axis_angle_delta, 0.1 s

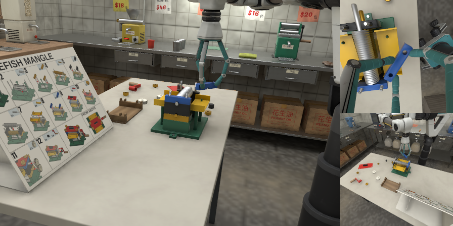R 251 -387 173, -3 -1 -100, -39 92 1, 40, tips 0 -9 200, 31 16 199, -31 16 200. Base. Camera 628 553 413, -25 -91 -34, -97 24 6

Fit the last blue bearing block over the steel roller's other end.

position: 0.9 -5.1 1.6; rotation: 0.00 0.01 -1.00 24.3; gripper: 2.5; thumb: 0.0 2.1 -0.8; index: -0.5 -1.7 -0.3; middle: 0.2 -1.5 -0.2
base: 0.0 0.0 0.0
